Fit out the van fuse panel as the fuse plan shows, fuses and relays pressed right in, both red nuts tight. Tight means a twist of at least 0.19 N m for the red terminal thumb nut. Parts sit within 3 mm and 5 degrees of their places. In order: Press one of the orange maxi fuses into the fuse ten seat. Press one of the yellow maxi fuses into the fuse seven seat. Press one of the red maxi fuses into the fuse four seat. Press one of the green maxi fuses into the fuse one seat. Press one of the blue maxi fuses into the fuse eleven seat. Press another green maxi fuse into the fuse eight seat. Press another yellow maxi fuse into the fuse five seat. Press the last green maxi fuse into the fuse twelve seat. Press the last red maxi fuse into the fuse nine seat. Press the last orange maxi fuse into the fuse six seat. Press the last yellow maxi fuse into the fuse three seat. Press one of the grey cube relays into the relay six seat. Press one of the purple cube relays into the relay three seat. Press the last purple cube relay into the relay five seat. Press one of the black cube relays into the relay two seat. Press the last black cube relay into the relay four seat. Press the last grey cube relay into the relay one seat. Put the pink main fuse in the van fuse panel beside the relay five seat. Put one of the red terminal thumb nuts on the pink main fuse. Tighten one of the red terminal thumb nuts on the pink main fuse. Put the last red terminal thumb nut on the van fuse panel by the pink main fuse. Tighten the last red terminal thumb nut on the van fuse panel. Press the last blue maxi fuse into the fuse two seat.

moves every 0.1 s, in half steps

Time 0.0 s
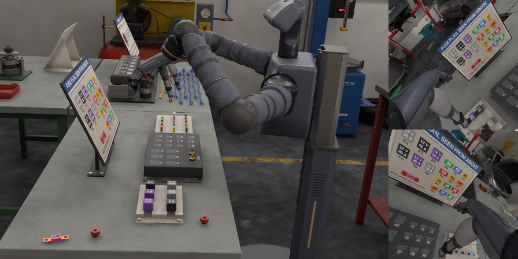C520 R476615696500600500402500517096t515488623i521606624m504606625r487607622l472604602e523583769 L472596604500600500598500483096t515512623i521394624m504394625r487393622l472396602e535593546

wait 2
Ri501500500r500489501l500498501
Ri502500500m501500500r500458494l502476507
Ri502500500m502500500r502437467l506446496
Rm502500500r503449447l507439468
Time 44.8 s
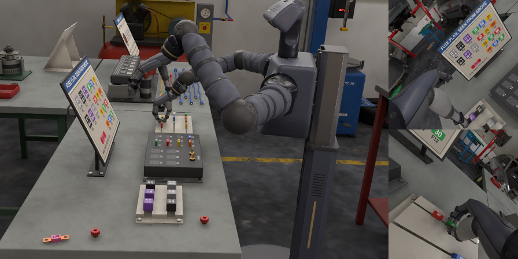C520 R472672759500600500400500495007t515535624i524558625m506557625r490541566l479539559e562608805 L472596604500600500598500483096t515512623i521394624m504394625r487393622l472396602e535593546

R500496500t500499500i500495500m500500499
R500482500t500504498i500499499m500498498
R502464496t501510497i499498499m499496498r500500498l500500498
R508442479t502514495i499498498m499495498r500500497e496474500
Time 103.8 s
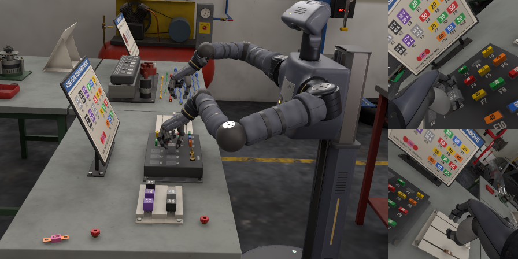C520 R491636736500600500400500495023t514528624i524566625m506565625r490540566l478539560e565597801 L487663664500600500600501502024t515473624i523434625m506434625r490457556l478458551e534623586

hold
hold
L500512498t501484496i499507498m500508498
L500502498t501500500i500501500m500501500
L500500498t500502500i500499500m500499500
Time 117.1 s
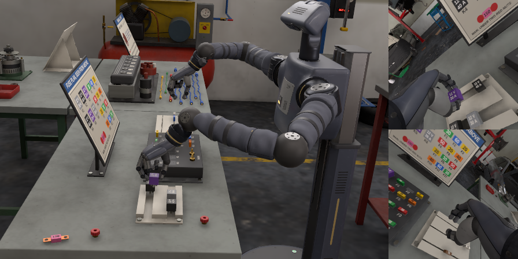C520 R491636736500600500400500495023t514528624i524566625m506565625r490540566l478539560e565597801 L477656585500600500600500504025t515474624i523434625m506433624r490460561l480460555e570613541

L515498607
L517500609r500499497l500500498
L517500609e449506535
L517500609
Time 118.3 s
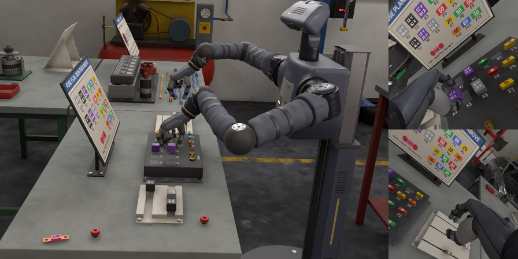C520 R491636736500600500400500495023t514528624i524566625m506565625r490540566l478539560e565597801 L487656647500600500600500504025t515474624i523434625m506433624r490458556l478459551e540619572

L504510524
L503512510
L500510502
hold
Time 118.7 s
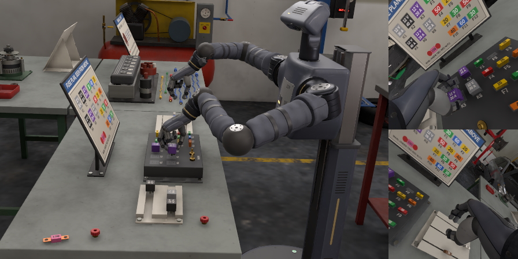C520 R491636736500600500400500495023t514528624i524566625m506565625r490540566l478539560e565597801 L488659650500600500600500504025t515474624i523434625m506433624r490458556l478459551e539621575

hold
hold
L500506500
L498512500500498498500
L498516500
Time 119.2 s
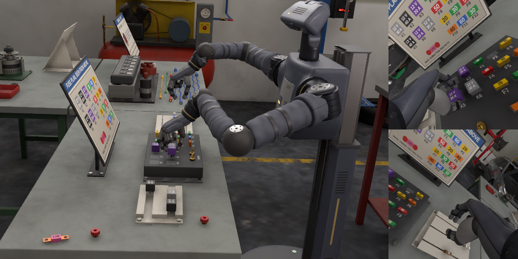C520 R491636736500600500400500495023t514528624i524566625m506565625r490540566l478539560e565597801 L488660650501600500600500505025t515474624i523434625m506433624r490458556l478459551e539622575

L498514500500498500500
L500510500
hold
hold
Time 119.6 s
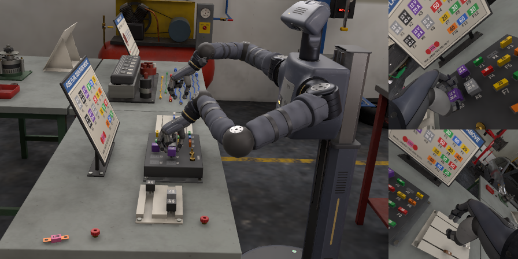C520 R491636736500600500400500495023t514528624i524566625m506565625r490540566l478539560e565597801 L487662650500600500600500505025t515474624i523434625m506433624r490458556l478459551e539622575

hold
L500512500t502474491i499514496m500512496r500499500
L500518500t503472490i499515495
L500522498t503471490i498516495m500513495
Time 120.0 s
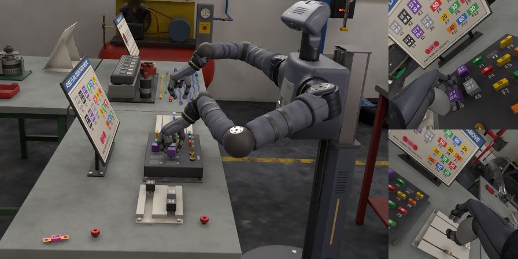C520 R491636736500600500400500495023t514528624i524566625m506565625r490540566l478539560e565597801 L487662650500600500600500506024t515473623i524434625m506434624r490457556l478459551e539623575

L500526498
L500528498
L500530498
hold
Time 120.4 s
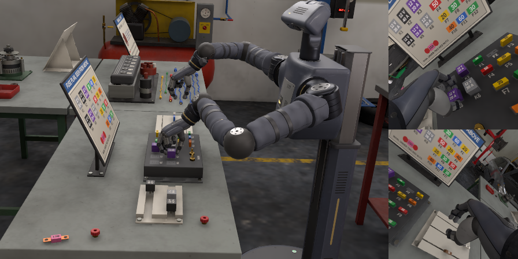C520 R491636736500600500400500495023t514528624i524566625m506565625r490540566l478539560e565597801 L487664650499600500600501506024t515473624i523435625m506434624r490457556l478459551e539624575

hold
hold
L502510500t502478493i499512497m499510497
L502500500t501492498i500504499m500503499
L500498500t500501500i500499500m500500499
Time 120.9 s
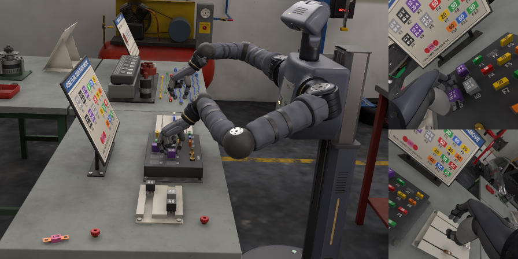C520 R491636736500600500400500495023t514528624i524566625m506565625r490540566l478539560e565597801 L487664650500600500600500506025t515473624i523434625m506433624r490457556l478459551e539624575

L500494500t500502500i500498500m500498500
L502482498t500503500i499497500m500497500
L499468490t500504500i500496500m500496500e499478490
L490464461t500505500i500495500m500495500r500501502l500500503e511472467
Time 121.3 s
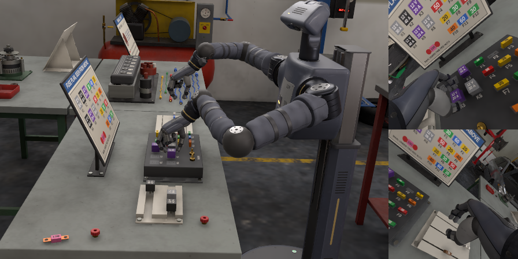C520 R491636736500600500400500495023t514528624i524566625m506565625r490540566l478539560e565597801 L487661650501600500600499505031t515476624i523431625m506430624r490457556l478459551e539621574

L483468429i501495500m500496501r500502506l500501503
L479480408r500501504l501502506
L476494400500502500500t500501501l500501504
L473500396r500500502l500500503
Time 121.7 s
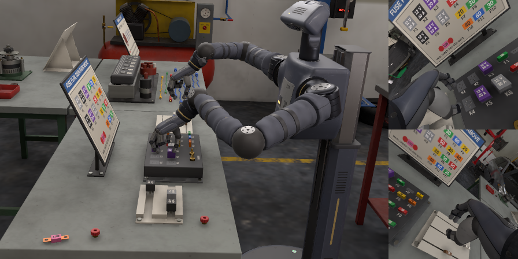C520 R491636736500600500400500495023t514528624i524566625m506565625r490540566l478539560e565597801 L482655631500600500600500505040t515481624i524426625m506426625r490459561l479460556e546618562

L473500396l500500502e550490443
L474500398r500500502e547486449
L476500400m500499500r500500502e544488457
L479504412500502502500r500500502l501500501e539494466
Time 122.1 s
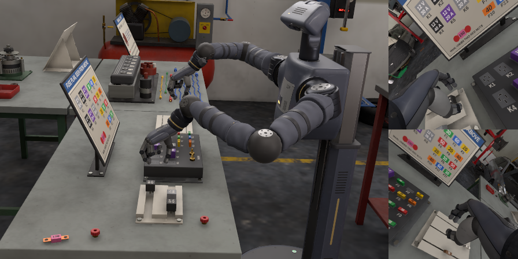C520 R491636736500600500400500495023t514528624i524566625m506565625r490540566l478539560e565597801 L477656612501600500600499505040t515481625i524425625m506426625r490459563l478460558e556616551

L483508429e532498475
L489512453r500500502e519500486
L494514477r500501501
L497514492r500501501
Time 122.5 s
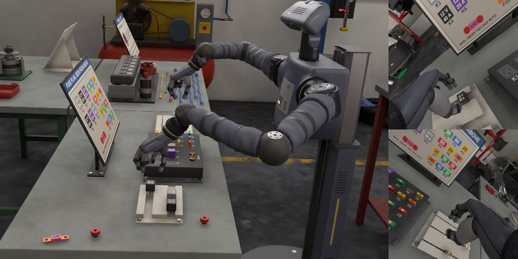C520 R491636736500600500400500495023t514528624i524566625m506565625r490540566l478539560e565597801 L473658598500600500600500504041t515481625i524425625m506425625r490459566l479460559e561615547

L500512498
hold
hold
hold
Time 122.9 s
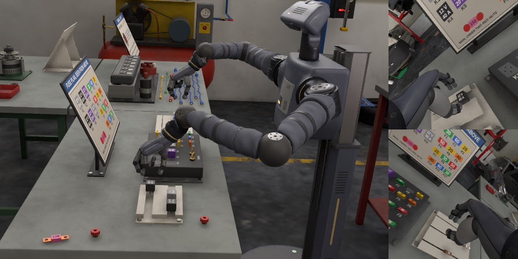C520 R491636736500600500400500495023t514528624i524566625m506565625r490540566l478539560e565597801 L473660598500600500600500504041t515481625i524425625m506425625r490460566l479460559e561616547

L500510502
L498524502
L498540500
L498548500t500497500i500503500m500503500
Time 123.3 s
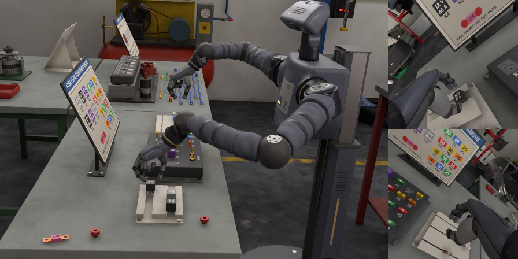C520 R491636736500600500400500495023t514528624i524566625m506565625r490540566l478539560e565597801 L473666598500600500600500504041t515481625i524425625m506425625r490460566l479460559e561618548

L500540500t501494499i500502500
L500524500t500496500i500503500m500503500
L500512500t500495500i500505500m500505500
Lm500505500
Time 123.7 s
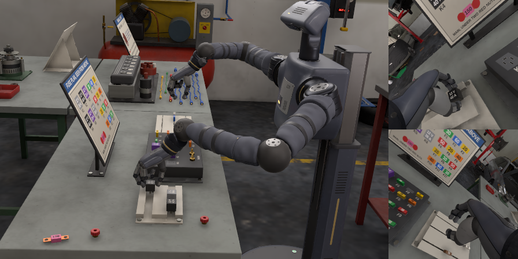C520 R491636736500600500400500495023t514528624i524566625m506565625r490540566l478539560e565597801 L473671598500600500600500504030t515475625i524430625m506430625r490460566l479460559e561621549

Lt500496500i500505500m500505500
Lt500500499i500505500m500505500
Lt500496499i499502499m500502499
L502498500t501487497i499504499m500504498r500500498l500500499
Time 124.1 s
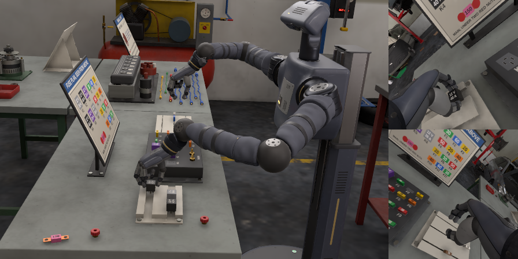C520 R491636736500600500400500495023t514528624i524566625m506565625r490540566l478539560e565597801 L473671598500600500600500504027t515475624i524433625m506433625r490460566l479460559e561621549

L502482500t502479495i499507498m499507497r500500497l500500497
L500462504t502479494i499509498m499509497
L500440524i499511497m499510496r500500497
L499430550r500500497l501499498
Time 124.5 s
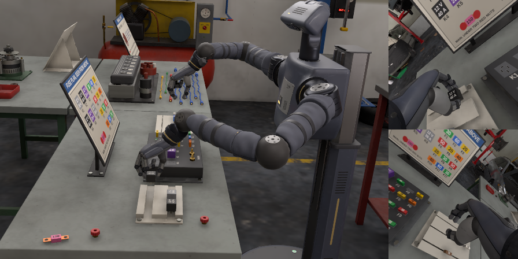C520 R491636736500600500400500495023t514528624i524566625m506565625r490540566l478539560e565597801 L473661601499600500600501504025t515472624i524432625m506432625r490460562l479460556e560619549

L498446581l501499498e453480533
L498474603m500510497r500500497l500499498e443490548
L497494613e440500558
L497500613r500499497l500500498
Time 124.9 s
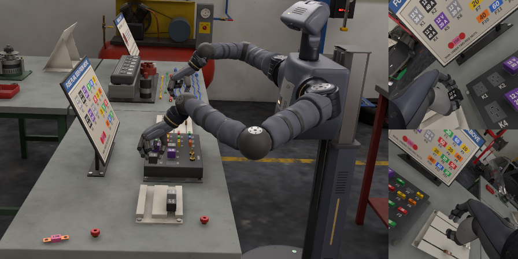C520 R491636736500600500400500495023t514528624i524566625m506565625r490540566l478539560e565597801 L473656624500600500600500504025t515472624i524433625m506432625r490460559l479459554e549616558

L497500609
L498500603t501481494l500499498
L499502589r499499499
L499504570
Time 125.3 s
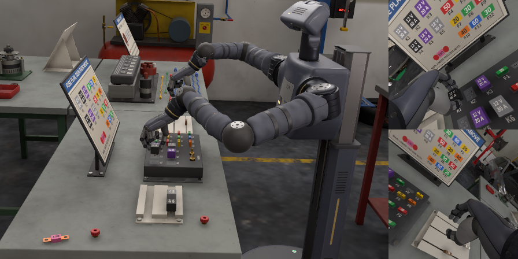C520 R491636736500600500400500495023t514528624i524566625m506565625r490540566l478539560e565597801 L473656642500600500600500504025t515472624i524433625m506432625r490459557l478458552e539618574

L501508546
L501510526r500499499l500500499
L501510510
L500510502
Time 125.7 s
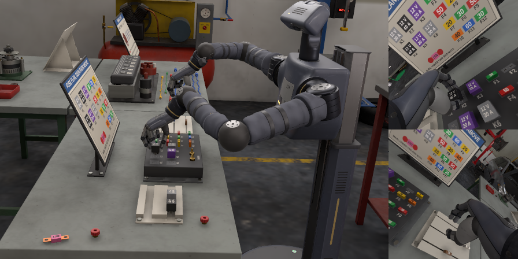C520 R491636736500600500400500495023t514528624i524566625m506565625r490540566l478539560e565597801 L473658649500600500600500504025t515472624i524433625m506432625r490458556l478458551e536620579

hold
hold
hold
L500506500e498496502
L498512502500498500500e498498502
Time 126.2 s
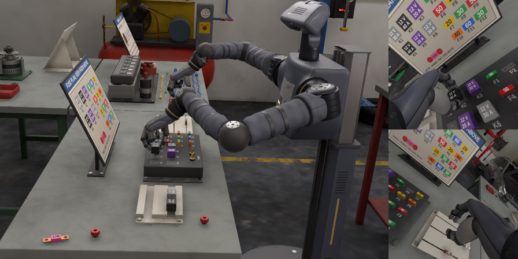C520 R491636736500600500400500495023t514528624i524566625m506565625r490540566l478539560e565597801 L473659649500600500600500504025t515472624i524433625m506432625r490458556l478458551e536620579

L498514500
L500514500
L502510500
hold
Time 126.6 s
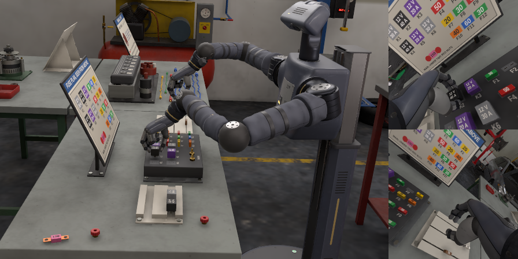C520 R491636736500600500400500495023t514528624i524566625m506565625r490540566l478539560e565598801 L473662650499600500600501505025t515472624i524433625m506432625r490458556l478458551e536620579

hold
L500512500t502478493i498512497m500512496r500499500
L500520500t503472489i498515495m500515494
L502524498t503471489i498516495m499515494
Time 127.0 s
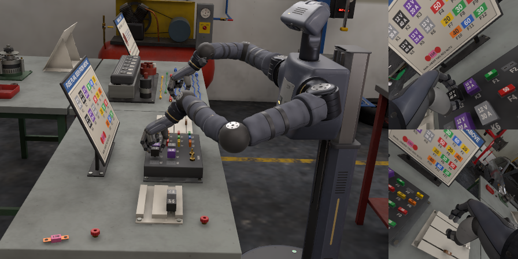C520 R491636736500600500400500495023t514528624i524566625m506565625r490540566l478539560e565598801 L472662650499600500600501505024t515472624i524433625m507433625r490457556l478458551e536621579

L502526498
L500528498t503470489
L500530498
hold
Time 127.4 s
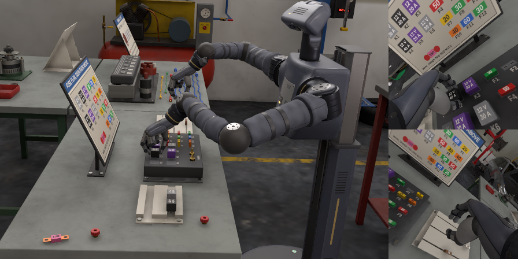C520 R491636736500600500400500495023t514528624i524566625m506565625r490540566l478539560e565598801 L472664650498600500600502505024t514472624i524434625m506433625r490457556l478458551e537622579

hold
hold
L502510498t502484496i499507498m500507498
L502500498t501500500i500500501m500501500
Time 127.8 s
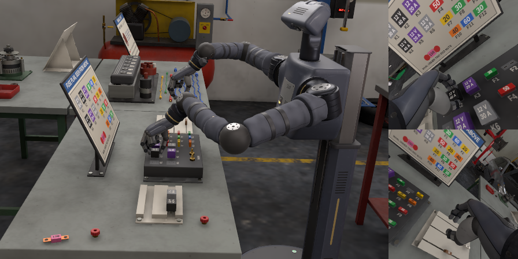C520 R491636736500600500400500495023t514528624i524566625m506565625r490540566l478539560e565598801 L472664650499600500600501505024t514472624i524433625m506433625r490457556l478458551e537622579

L500498500t500502500i500499500m500499500
L502494498t500503500i500498500m500498500
L504480496t500503500i500496500m500496500
L505466487t500507500i500494500m500494500r500501502l500501501
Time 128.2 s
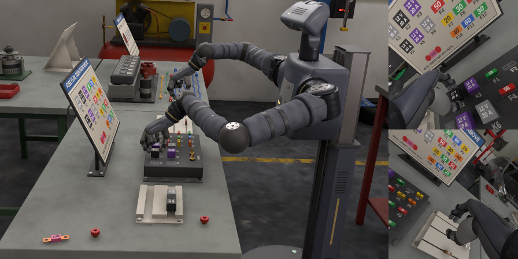C520 R491636736500600500400500495023t514528624i524566625m506565625r490540566l478539560e565598801 L473661649500600500600500505032t514476624i524429626m506429625r490457556l478458551e536621579

L511464455t500506500i500494500m500494500r500500504l501503503
L520470420i500497500m500497500r500501504l501502505e533480432
L526482399r500503504e550484417
L527494393r500503504l500500502e560488416
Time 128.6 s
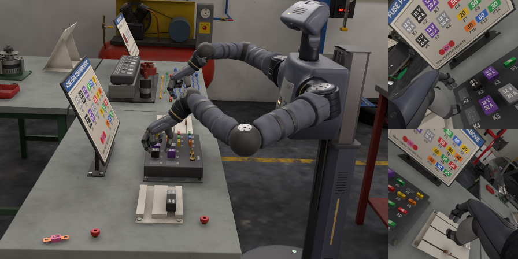C520 R491636736500600500400500495023t514528624i524566625m506565625r490540566l478539560e565597801 L477656631499600500600501505042t514481624i524425626m506425625r490459561l479461555e543617566

L527500391r500501504l500499503
L527500391r500499503
L529500390r500500502l500500502
L529500389r500500502l500500501
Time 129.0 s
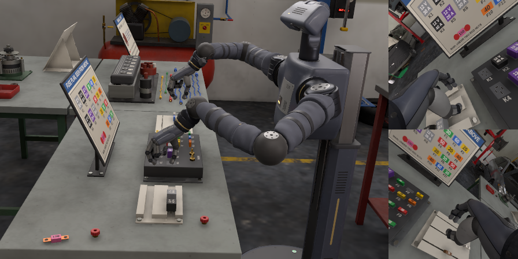C520 R491636736500600500400500495023t514528624i524566625m506565625r490540566l478539560e565597801 L482656611499600500600501505042t514482624i524425626m506425625r490459565l478460558e559616549

L529500389
L527500391l501500501
L527500391e580476458
L527500393e577472464
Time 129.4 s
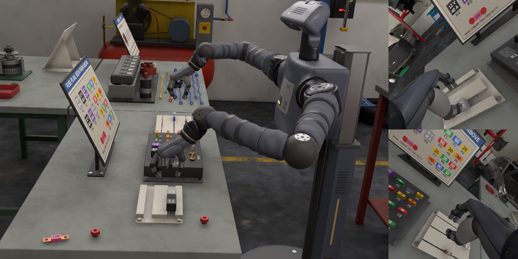C520 R491636736500600500400500495023t514528624i524566625m506565625r490540566l478539560e565597801 L488656586500600500600500505042t514482624i524425626m506425625r490460566l479460559e576612538

L524502403l500501501
L520506420
L513512446
L507516471
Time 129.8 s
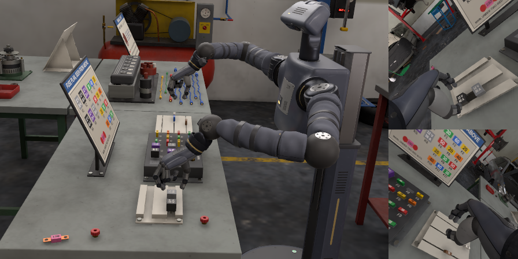C520 R491636736500600500400500495023t514528624i524566625m506565625r490540566l478539560e565597801 L492657569500600500600500504042t514482624i524425626m506425625r490460566l479461560e588609533

L503516490
L500512498
L500506500
hold
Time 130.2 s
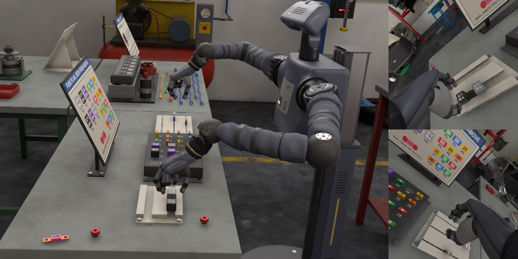C520 R491636736500600500400500495023t514528624i524566625m506565625r490540566l478539560e565597801 L492660568500600500600500505042t514482624i524425626m506425625r490460566l479461560e589610533

hold
hold
L498512500500502500500
L498526500
L498540500
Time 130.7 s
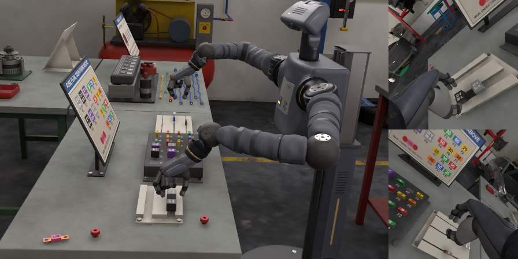C520 R491636736500600500400500495023t514528624i524566625m506565625r490540566l478539560e565597801 L492663568500600500600500504042t514482624i524425626m506425625r490460566l479461560e589610533

L500546500t501497500i500503500m500503500
L500538500t501495500m500502500r500500499l500500499
L500526500t500497500i500504500m500503500r499500500
L498512500t500496500i500506500m500505500r499500500
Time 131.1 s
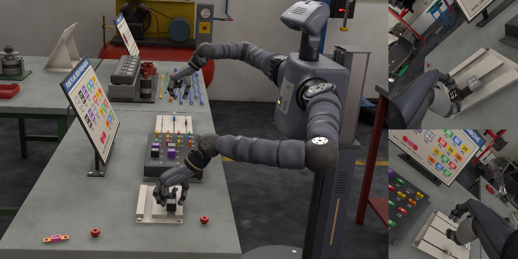C520 R491636736500600500400500495023t514528624i524566625m506565625r490540566l478539560e565597801 L492671568500600500600500504035t515478624i524429626m506428625r490460566l478461559e589613534

Lt500496500i500506500r500500501
L500500502i500506500m500505500l501500500
Lt500496500m500505500
Lt500501500i500501500m500502500
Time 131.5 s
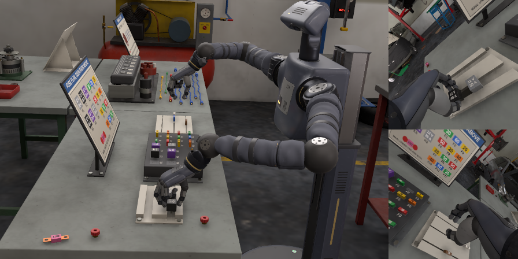C520 R491636736500600500400500495023t514528624i524566625m506565625r490540566l478539560e565597801 L491671568500600500600500504028t515475624i524433626m506432626r490460567l479461559e588613534

L502498500t501493499i499505499m500503499r500500499
L502486500t502485496i498508497m500506497r500500497l500500498
L500468504t502479494i498511496m500509496
L500442518r500500497l501500497
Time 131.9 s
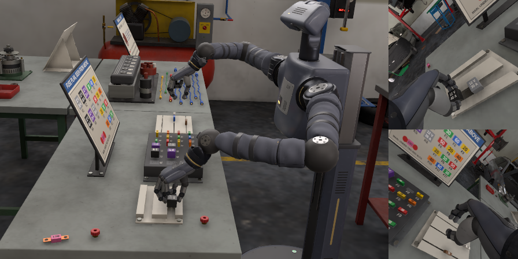C520 R491636736500600500400500495023t514528624i524566625m506565625r490540566l478539560e565597801 L492666568500600500600500504025t515474624i524434625m506433625r490460564l479461557e589612534

L498428538i499512497m500509497r500500497
L495446569r500500497l501499497
L493472593r500500497e446500518
L492490603
